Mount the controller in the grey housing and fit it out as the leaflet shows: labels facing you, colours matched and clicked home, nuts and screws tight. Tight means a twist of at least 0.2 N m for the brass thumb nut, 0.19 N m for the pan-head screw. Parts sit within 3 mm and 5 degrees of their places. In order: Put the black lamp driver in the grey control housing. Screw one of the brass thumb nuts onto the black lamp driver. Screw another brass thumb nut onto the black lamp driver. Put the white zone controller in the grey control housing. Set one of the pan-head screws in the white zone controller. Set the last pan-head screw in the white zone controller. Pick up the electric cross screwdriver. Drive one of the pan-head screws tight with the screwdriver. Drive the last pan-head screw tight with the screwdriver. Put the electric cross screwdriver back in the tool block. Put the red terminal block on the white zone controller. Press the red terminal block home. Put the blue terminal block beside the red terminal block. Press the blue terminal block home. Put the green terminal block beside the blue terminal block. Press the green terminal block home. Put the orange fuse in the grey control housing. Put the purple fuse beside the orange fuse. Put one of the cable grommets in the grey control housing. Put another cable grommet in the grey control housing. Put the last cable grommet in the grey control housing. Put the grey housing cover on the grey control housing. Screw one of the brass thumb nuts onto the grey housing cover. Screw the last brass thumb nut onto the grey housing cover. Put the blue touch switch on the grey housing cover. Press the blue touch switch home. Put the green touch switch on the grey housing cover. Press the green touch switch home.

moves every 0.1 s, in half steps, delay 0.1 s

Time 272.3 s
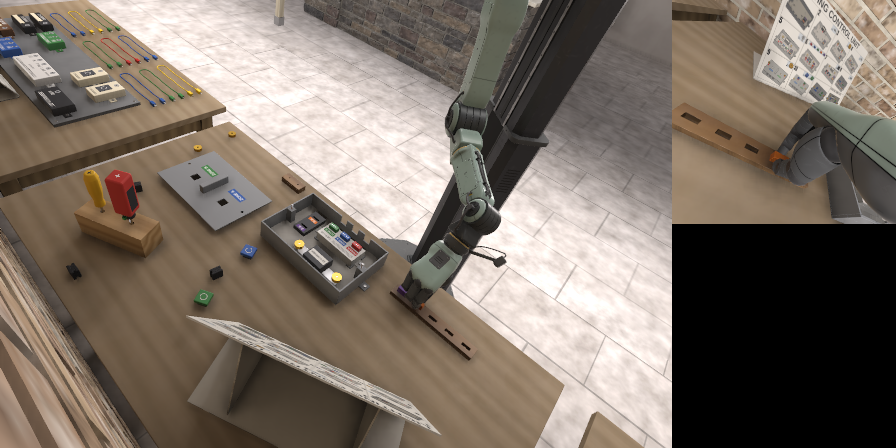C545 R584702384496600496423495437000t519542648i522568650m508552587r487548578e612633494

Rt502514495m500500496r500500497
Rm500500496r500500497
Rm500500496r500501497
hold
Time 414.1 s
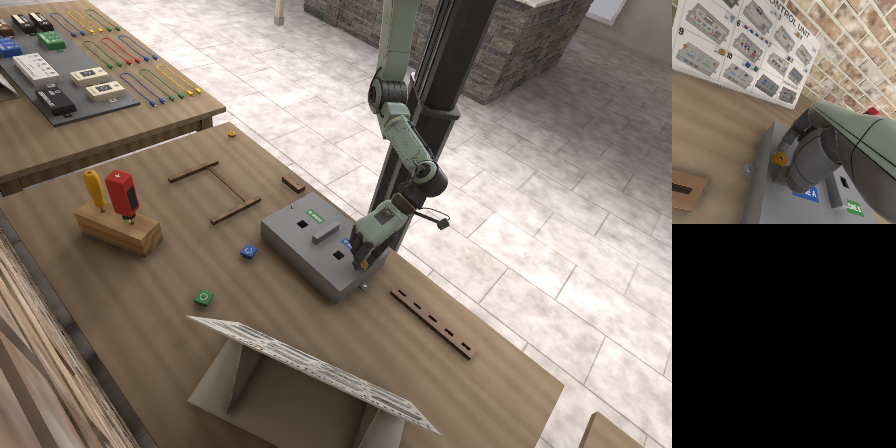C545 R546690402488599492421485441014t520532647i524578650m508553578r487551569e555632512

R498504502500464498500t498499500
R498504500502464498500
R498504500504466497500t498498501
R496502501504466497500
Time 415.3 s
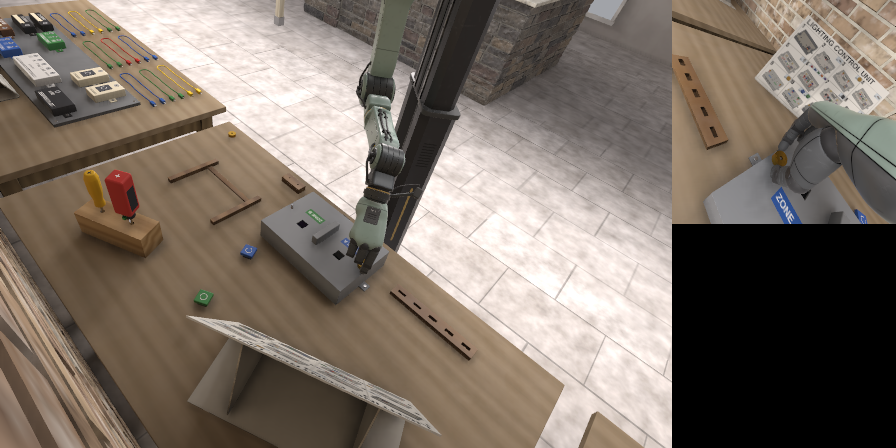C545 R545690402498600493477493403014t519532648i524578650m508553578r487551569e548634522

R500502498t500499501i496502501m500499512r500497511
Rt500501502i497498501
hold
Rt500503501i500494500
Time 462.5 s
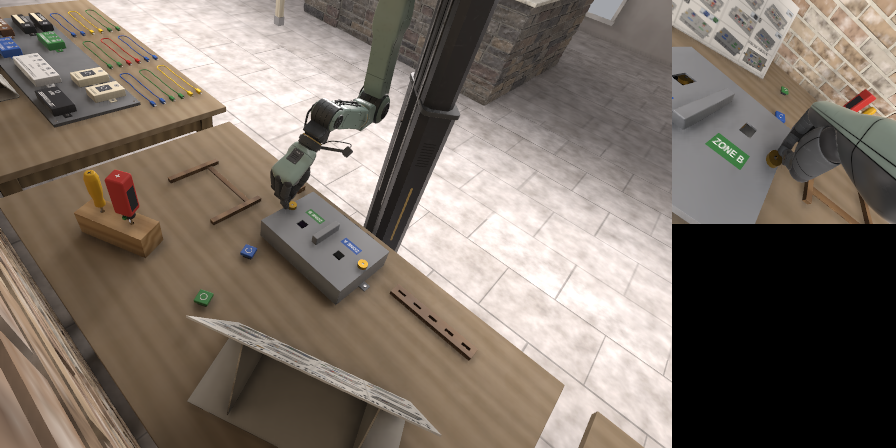C545 R493690448495600494438492422000t515563639i522567649m508554576r487551567e554661549

Rt501470506i499516503m500499511r500497511
Rt501467507i497519503m500500507
Rt504469507i496516502m500501508r500499506
Rt508477506i499505500
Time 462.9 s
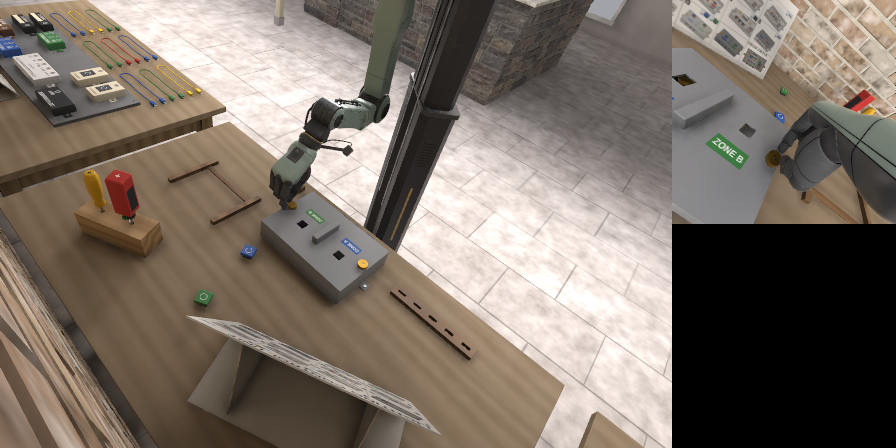C545 R494689449495600494438492422002t514544642i522580651m508552585r487548577e554660549

Rt504491503i499499499m500500504
Rt502501502i500497499
Rt500504501
Rt500506502i499499500
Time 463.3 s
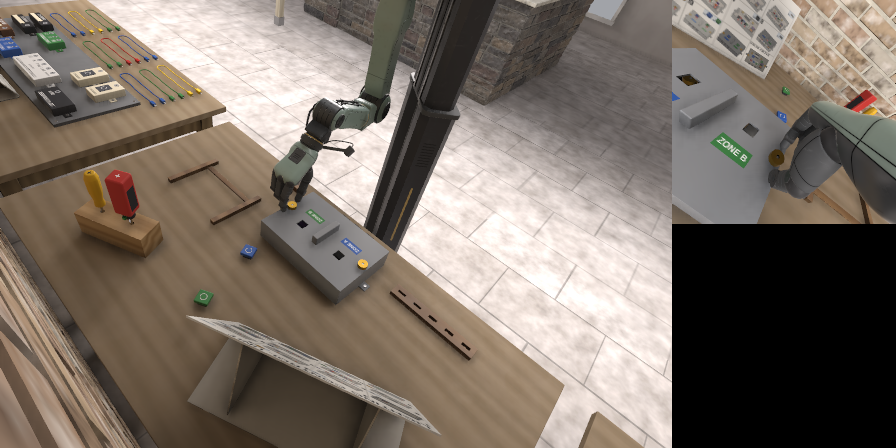C545 R495690449495600494438493422024t520524648i521584651m508552590r487549579e554660550

Rt500506501i499499500
Rt500507501
Rt500507500
Rt500506500
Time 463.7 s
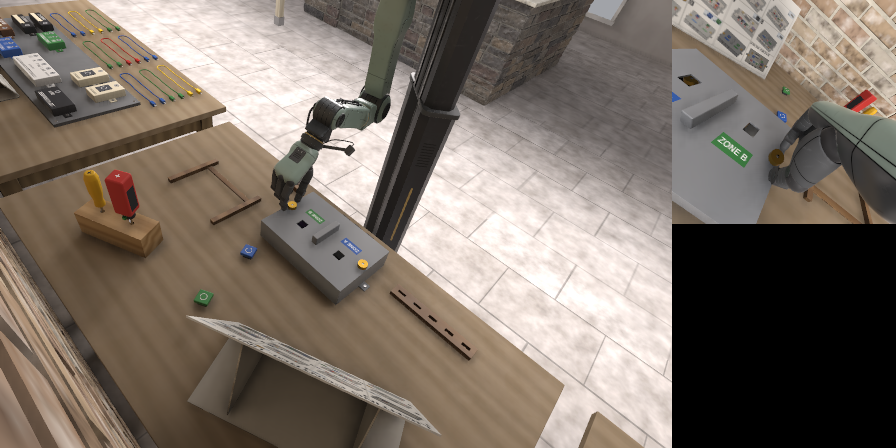C545 R495690449495600495438493422020t520528650i520583651m508552590r487549579e554661549

Rt500506500
Rt500505499
Rt500504499
hold
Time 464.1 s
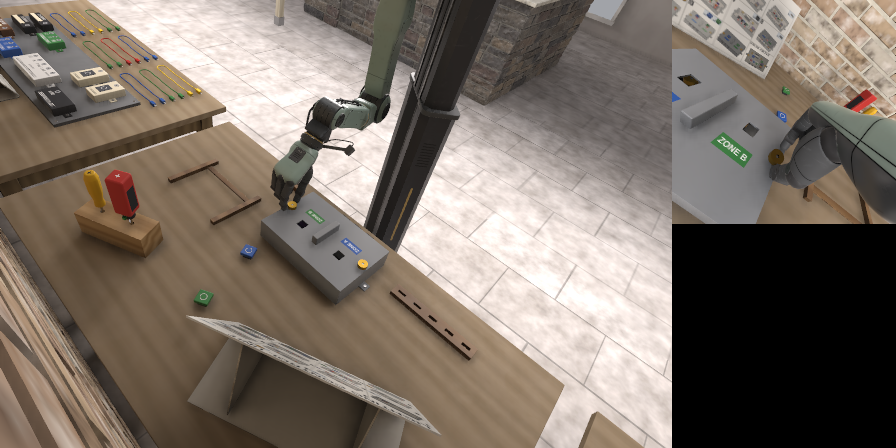C545 R495690449496600495438493422016t520532650i520583651m508552590r487549579e554661549

Rt500501499
hold
Rt500500499
hold
R500502500t499499500
R505498497
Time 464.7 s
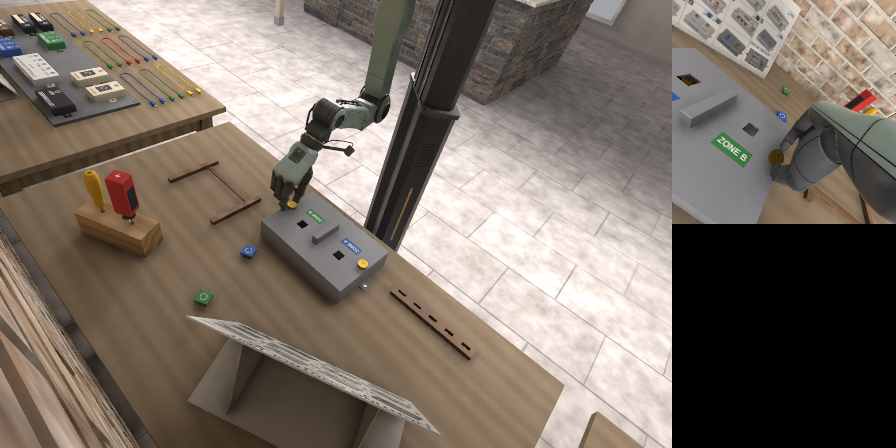C545 R495690449495600494438493422015t520533648i520583651m508552590r487549579e554661550

R511496496t499498500
R511496494
R509500494t500499500
R504506497500500498500
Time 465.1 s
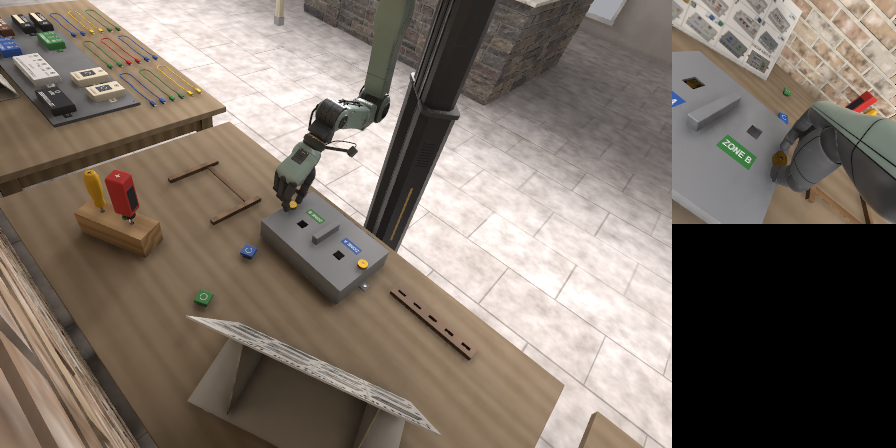C545 R497689448495600494438493422017t519532648i520583651m508552590r487549579e554661550

hold
R500504500
hold
Rt501499501
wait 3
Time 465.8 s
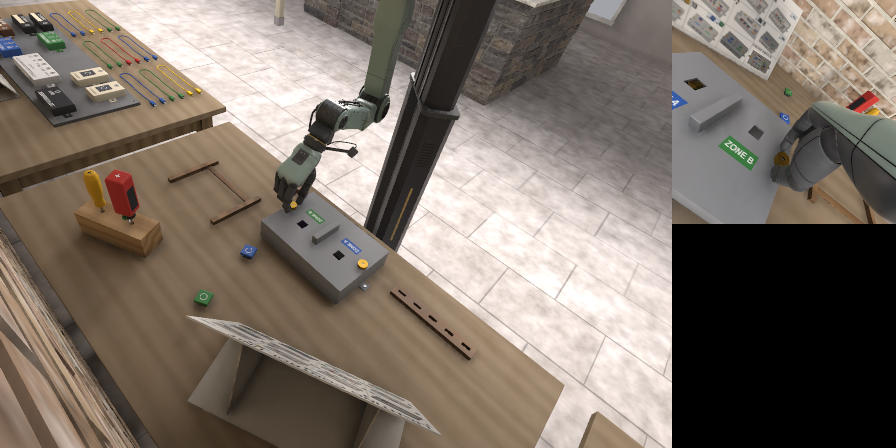C545 R497690447496600494438493422016t519532649i520583651m508552590r487549579e553661550

R494506501
R491506504500502502500
R493508504t501499500
Rt499499500
Rt498499500
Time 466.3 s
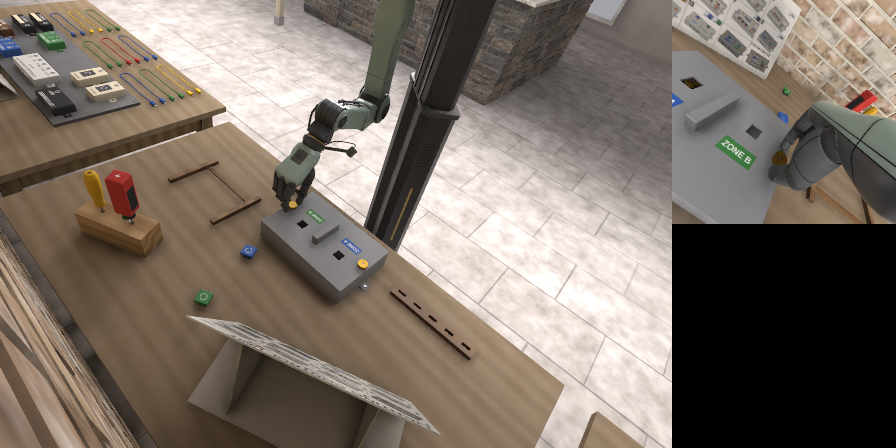C545 R496690448496600495437493422018t522531649i520583651m508552590r487549579e553661549

Rt497499500
hold
Rt496500500
Rt496502500i500495500
Rt498505500i501492500
Rt498505500i501491500
Rt498506500i501492500
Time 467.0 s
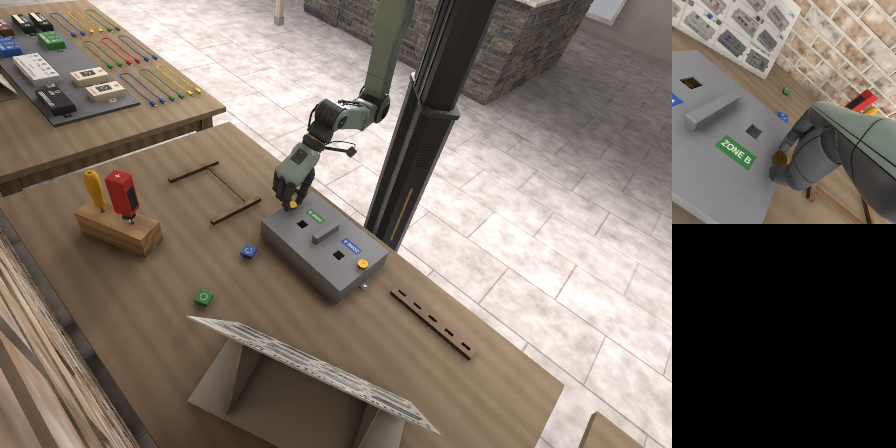C545 R496690448496600495437493422013t521532649i521577651m508552590r487549579e553661549

Rt498506500i500497500
Rt499502499i501494499
Rt500514496i503483495m500500498r500500499
Rt501525491i505471489m500499496r500500496
Rt502534487i506464483
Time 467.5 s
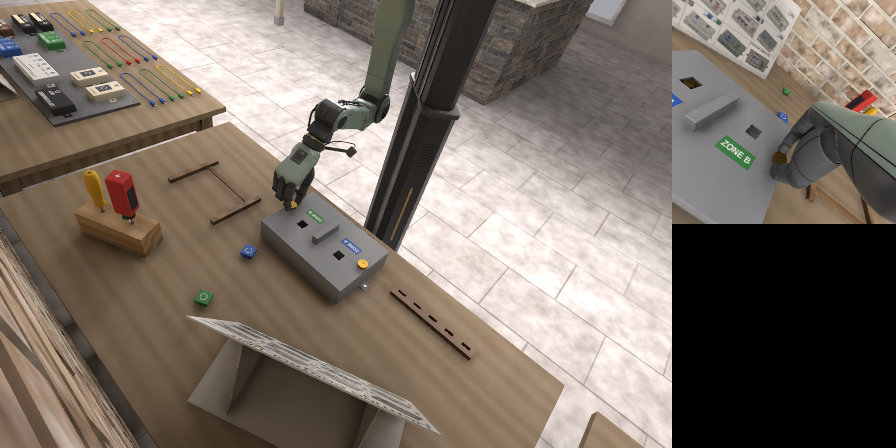C545 R496690448496600495437493422010t521534649i521574652m508552589r487549579e553661549

Rm500500496r500500496
Rt503533488i505464484m500500496r500500497
Rm500500496r500500497
R498506502m500500496r500501497
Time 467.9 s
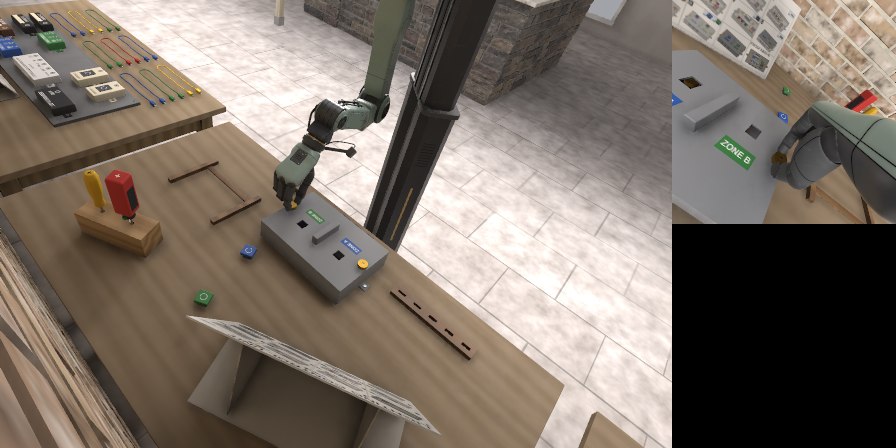C545 R496690448496600494437493422007t520536649i522573651m508552584r487549574e553661549

R498506502500502500500
R498506502500514500500m500500496r500501497
R498506502500526502500
R498506502500530502500m500501497r500501497
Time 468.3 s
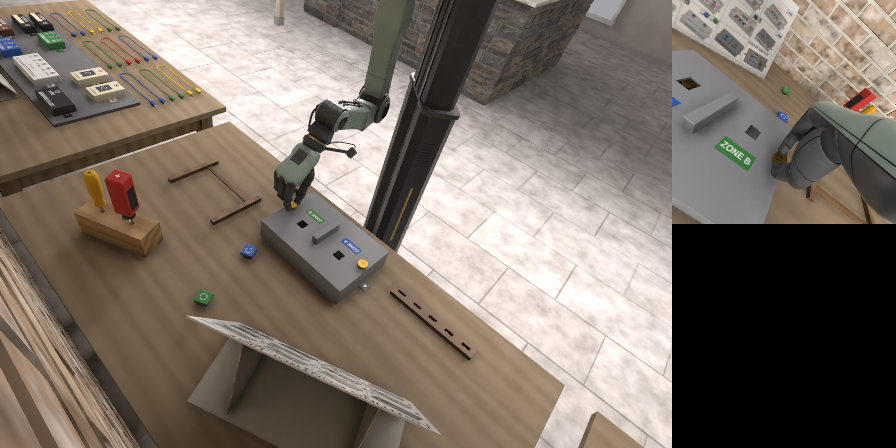C545 R496690448496600494434493425008t519536649i521573651m508552580r487550571e553661549

R496506503500530500500
R497506505500520500500t509533488m500501498r500501498
hold
Rt512534487i507465484m500501499r500501499
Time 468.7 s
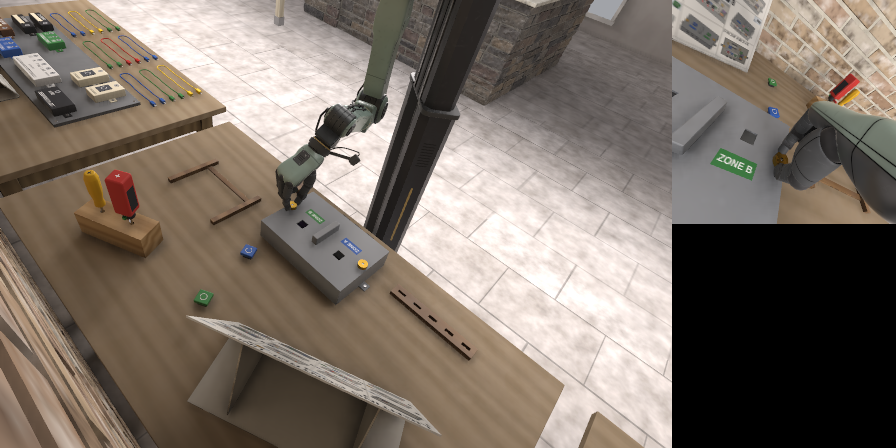C545 R496690447494600495421493439008t515536648i521572651m508553577r487551568e552661549

hold
R497506505502504502500
R497506505502518500500
R497506505500530500500
R497504505500522502500t514534487
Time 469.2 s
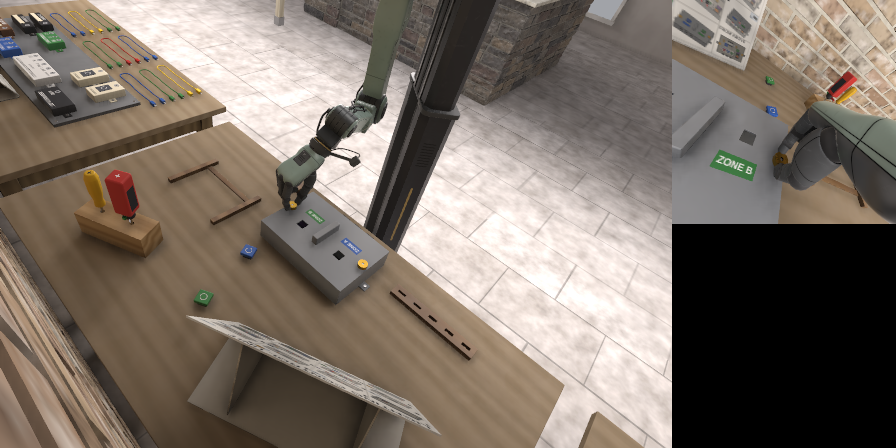C545 R496690447494600496418493443008t514536648i522572651m508554576r487552567e551661547

hold
R497506507500504500500
Rt516534487i506466485
hold
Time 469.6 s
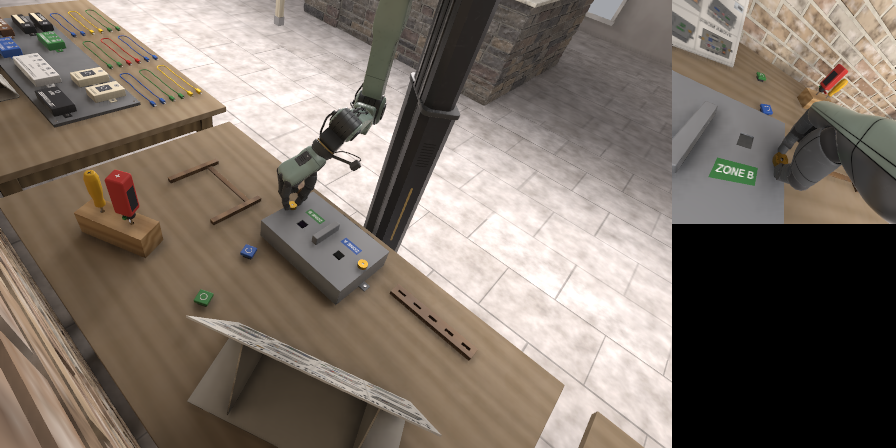C545 R496690447494600496414493450008t514536648i522572651m508554576r487552567e550661546

R497506505502504500500
R497506505502516500500
R499506504500526500500
R499506504500520502500t516535487
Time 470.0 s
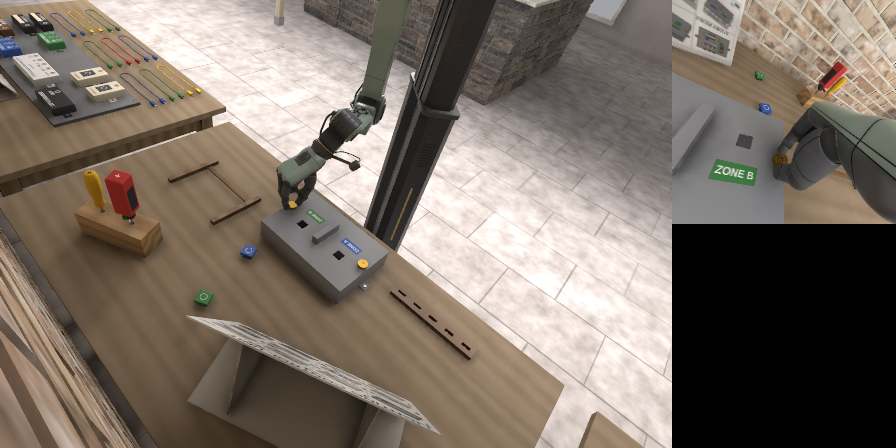C545 R496690448494600497412493454009t516535648i522572651m508554576r487552567e550661545

hold
hold
R499506504500520500500
R499504504500532500500
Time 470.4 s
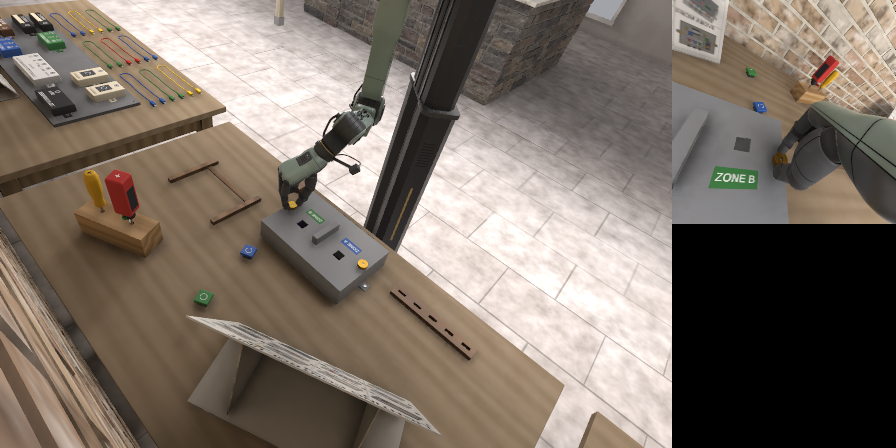C545 R496690448493600497408492460009t516535648i522572651m508554576r487552567e549661544

R499504504502524500500t518535486
hold
hold
R499506506500512500500
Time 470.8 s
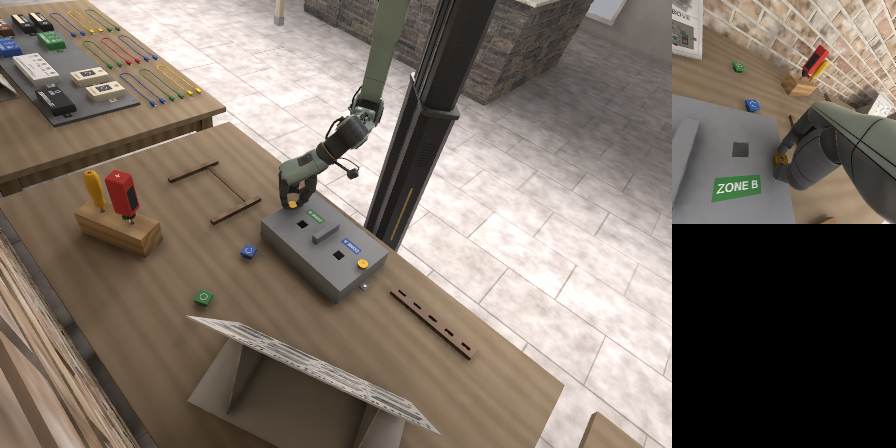C545 R496690448493600498404493474009t516535648i522572651m508554576r487552567e548661540

R500506508500520500500
R500506508502524500500
R500506510502522500500t519536486i505466485
R499506513502516502500t499531488i506464484
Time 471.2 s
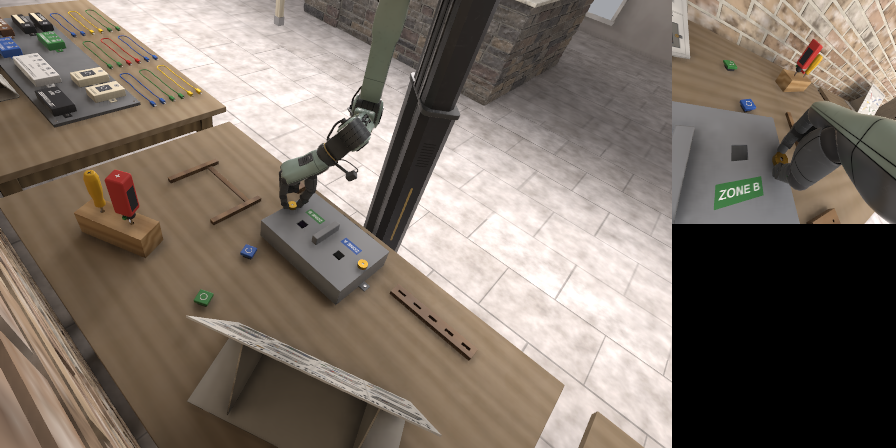C545 R496690447493600498402493483007t524537648i522572651m508554576r487552567e548661538

hold
Rt490504499i506470485
Rt490506498i506469485
R511504514502504498500
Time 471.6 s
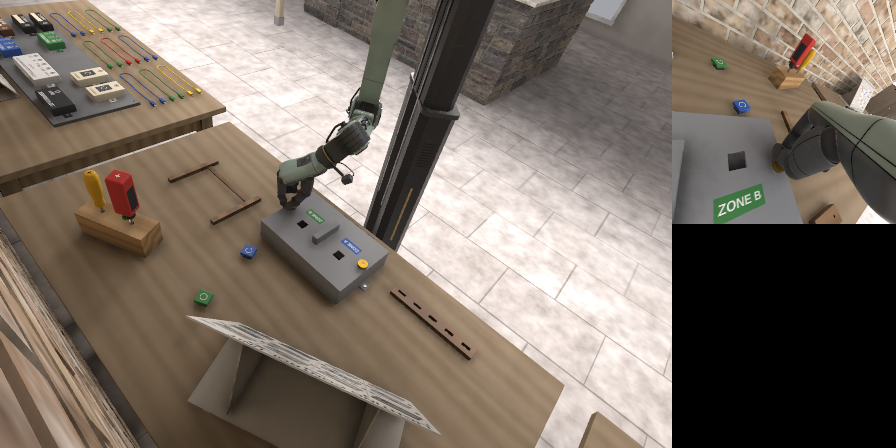C545 R494690447492600498401492490000t533562640i522566650m508554576r487552567e547661536

R511504514502516498500
R511504514502526498500t490507497i506467484
R513504514504520499500
R511504514504508499500
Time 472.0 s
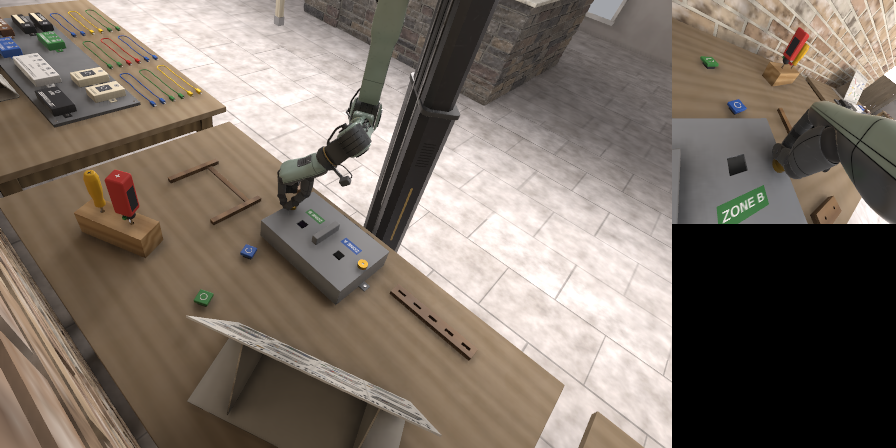C545 R495690447492600498400492501000t533562640i522566650m508554576r487552567e547661533

hold
R512504516
R511504514504502497500
R511504514504514497500
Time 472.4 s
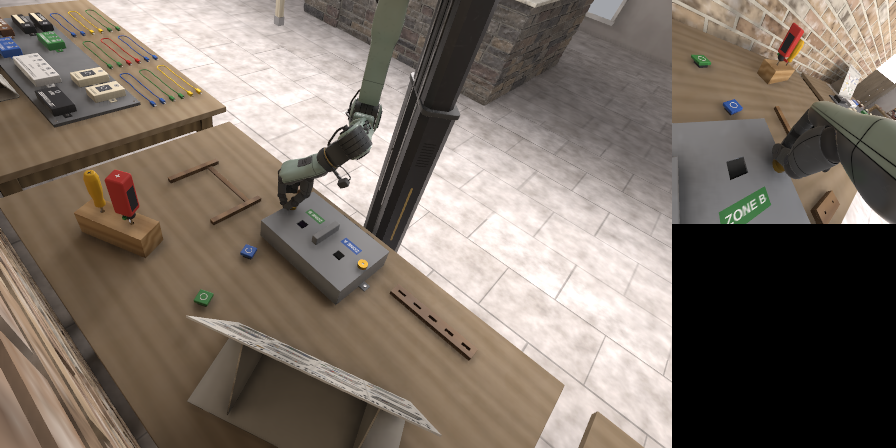C545 R495690447492600499400492504000t534562641i523566650m508554576r487552567e547661532

R511504514502524500500
R513504514502518500500
hold
R512504516
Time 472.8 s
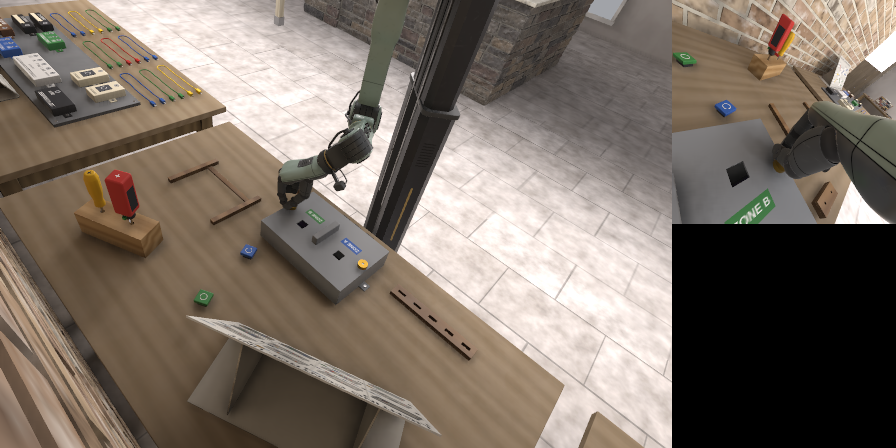C545 R495690447492600500401492515000t533561641i523566650m508554576r487552567e546660528

hold
R505498503500500500500
hold
Rt491510496i506467484
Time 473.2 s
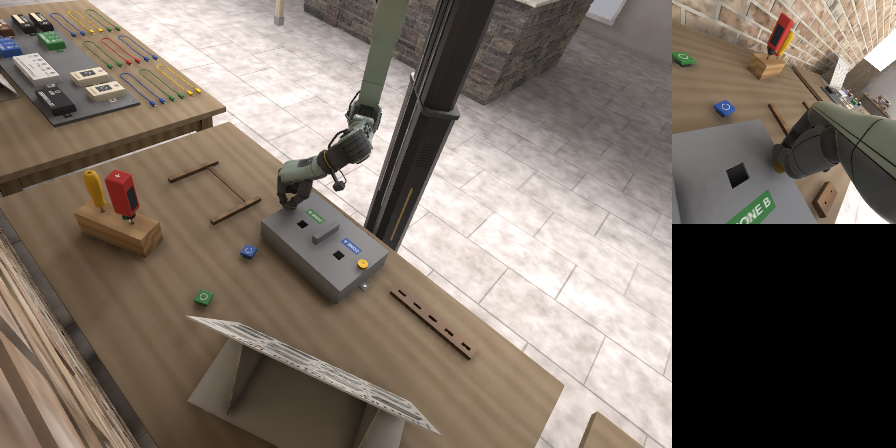C545 R494690447492600500402492515000t533561641i523565650m508554576r487552567e546660528

R507498505
hold
Rt491511495
Ri507467484
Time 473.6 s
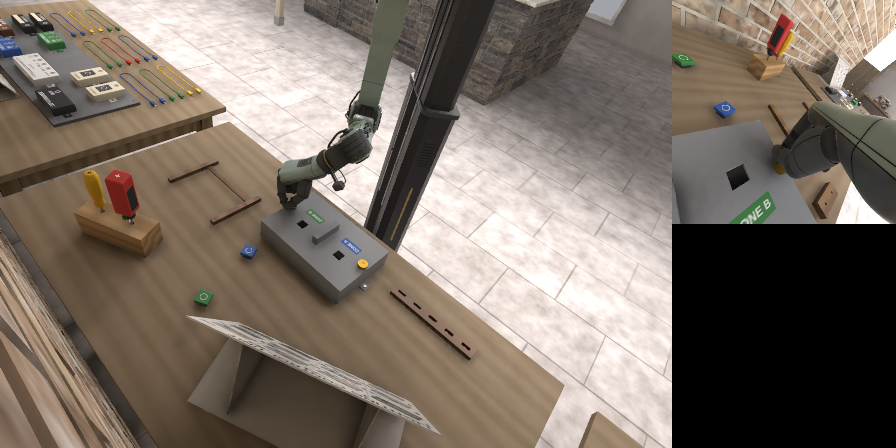C545 R494690447492600500402492515000t533560642i522564650m508554576r487552567e546660528

R502498502500500500500t491510494i506467484
Ri506468485
Rt492511493
Rt492511493i505470485
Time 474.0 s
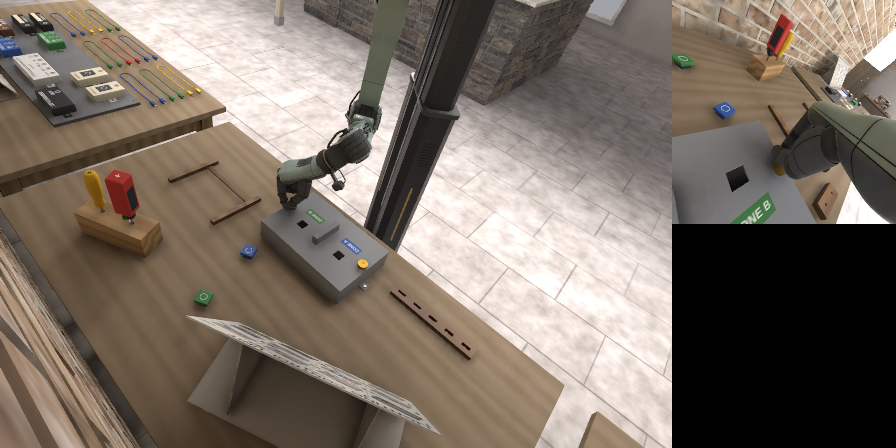C545 R494690447492600499402492516000t533559642i522563650m508554576r487552567e546660527

R502500500t493510493i505470486
Ri504471486
R502498502t492510493
Rt493510493i503474487
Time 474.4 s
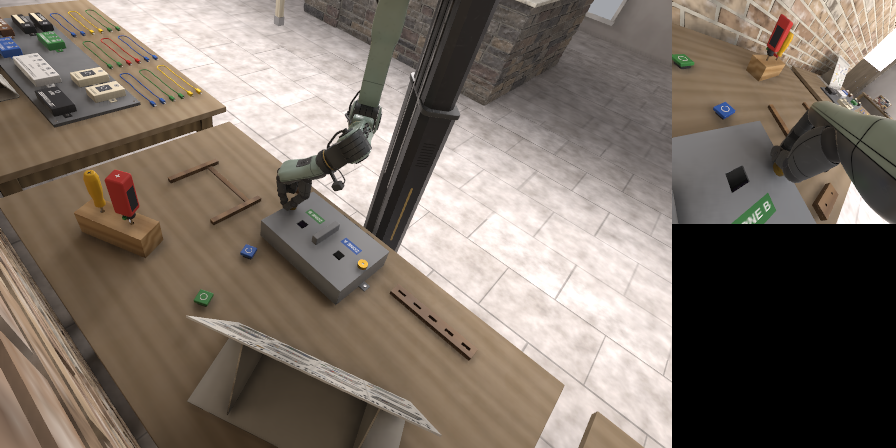C545 R493690447492600499402492516000t534557641i524561650m508554576r487552567e546660527

Rt496509493i501475488
Rt495501497i499487494m500499503r500499503
Rt492485502i494511503m500499507r500497507
Rt490471505i493528504m500499512r500499509
Rt493471506i494529504m500499510r500499507
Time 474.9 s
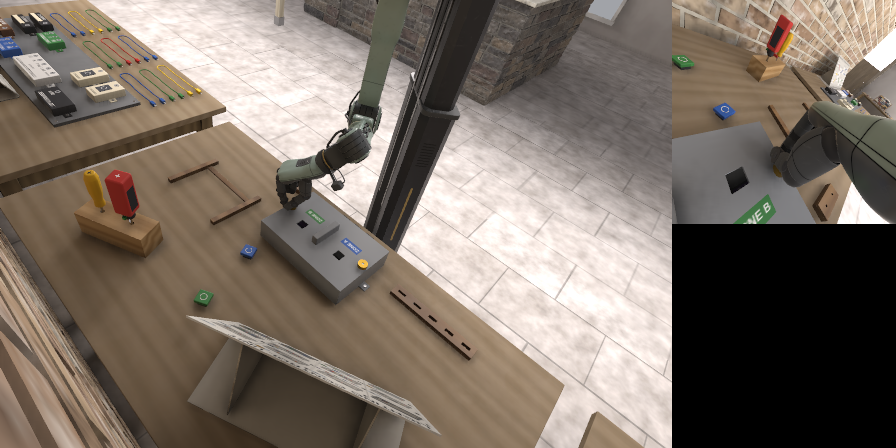C545 R493690446492600499402492516000t533553639i523560649m508553579r487550570e546660527

Rt492479505i495523502m499500507r500499506
Rt492491503i497509500
Rt495499502m500500501
Rt498502501
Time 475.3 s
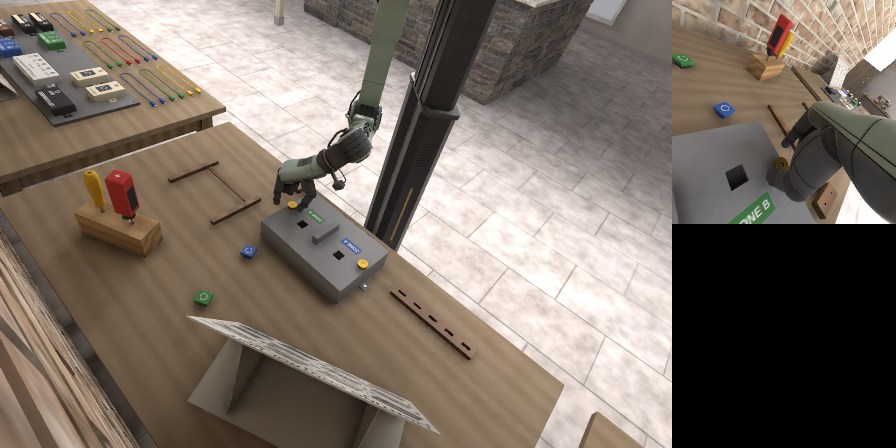C545 R494690447492600499402492515029t523524646i518592654m508553590r487548579e546660527

Rt499503501
hold
Rt499502501
R500500500t499502501
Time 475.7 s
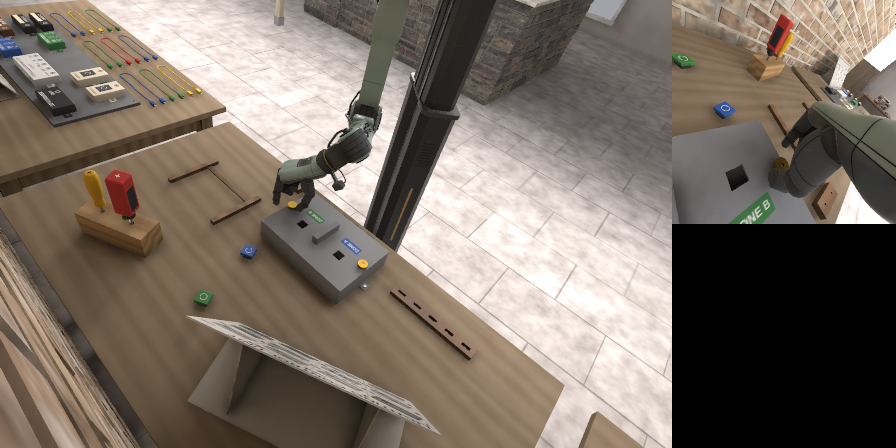C545 R494690447492600499402492515027t521526648i518592654m508553590r487548579e546660527

Rt499503501
Rt499504501
hold
Rt499504500
Rt499504500
Rt499504500
Rt499505500
hold
Rt499505499
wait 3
Rt499505498
hold
hold
Rt499506499
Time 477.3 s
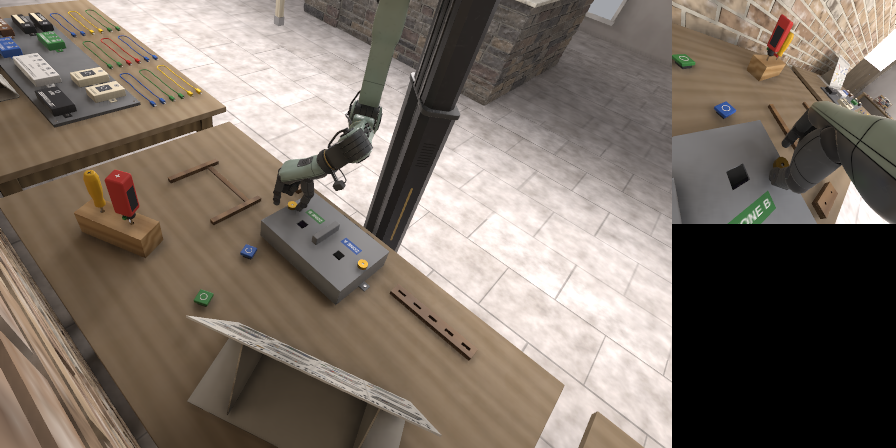C545 R494690447492600499402492515025t519528649i518592654m508553590r487548579e546660527

hold
Rt500506499
hold
hold
hold
hold
hold
Rt500506499
hold
hold
hold
hold
hold
Rt500507499
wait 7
R498500502
R506502509502502500500
R512502516504502497500
R509500512
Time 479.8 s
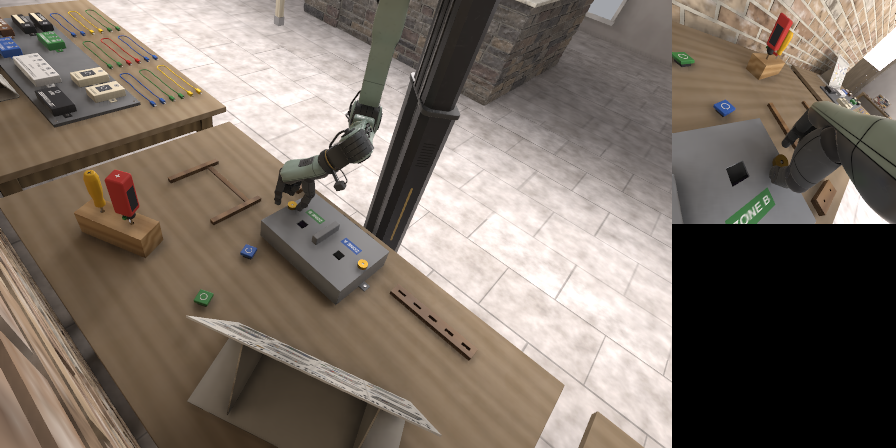C545 R495690448492600500402492516021t520531648i518592654m508553590r487548579e546660528

R503494505t499502500
R500490502t499500500
R500490500
R500494498t499498501
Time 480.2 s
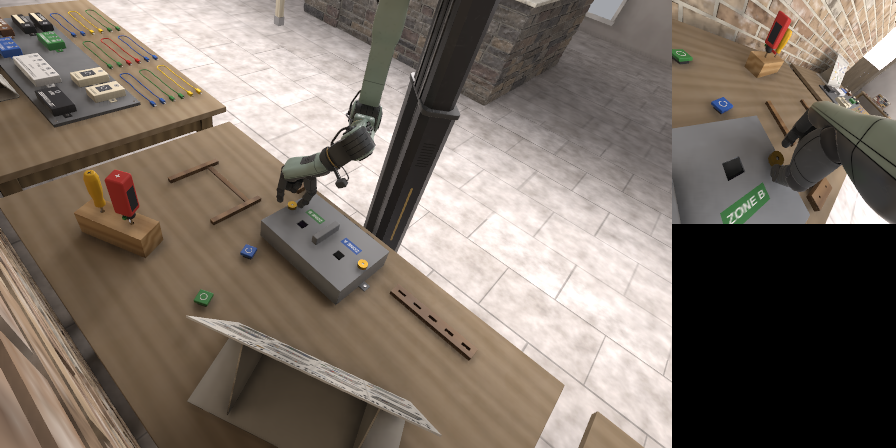C545 R496689449493600501402493516020t519533648i518592654m508553590r487548579e546660528

Rt500496501
hold
Rt501497500
hold
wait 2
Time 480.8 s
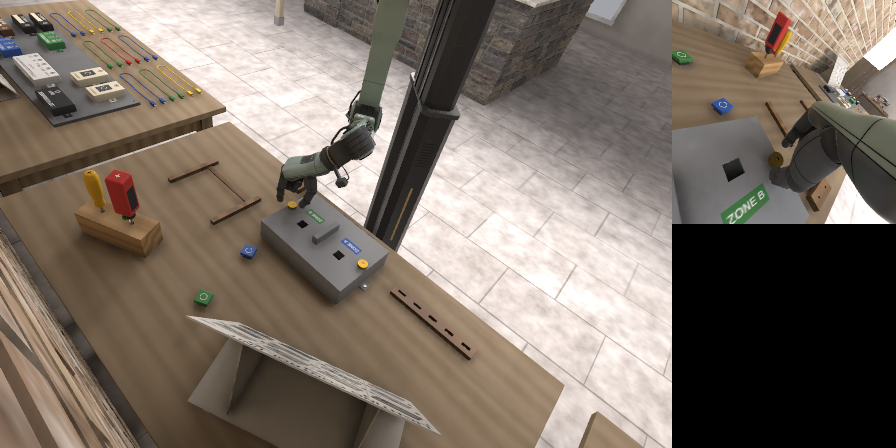C545 R496688449493600501402493516024t520528649i518592654m508553590r487548579e546660528

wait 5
R486482484500502500500t500506500i499494500
R474468463500506498500t500503500
R458476435500512498500t500498500i499499500
R443492416502514498500t500492500i499505499
